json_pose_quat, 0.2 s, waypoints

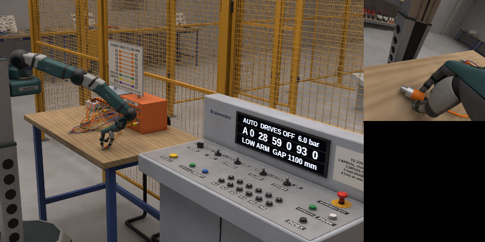R 398 -338 866, -27 -9 -96, -49 87 6, 9, tips 15 28 124, 16 63 125, 6 43 74. Base. Camera -905 -2778 1824, 58 76 -28, 80 -60 2
{"arm": {"position": [0.398, -0.338, 0.866], "rotation": [0.145, 0.255, -0.956, 0.006], "gripper": 0.009, "thumb": [0.015, 0.028, 0.124], "index": [0.016, 0.063, 0.125], "middle": [0.006, 0.043, 0.074]}, "base": [0.000, 0.000, 0.000]}

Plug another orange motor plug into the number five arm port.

{"arm": {"rotation": [0.147, 0.256, -0.955, 0.008], "gripper": 0.004, "thumb": [0.015, 0.032, 0.124], "index": [0.015, 0.060, 0.125], "middle": [0.006, 0.043, 0.073]}}
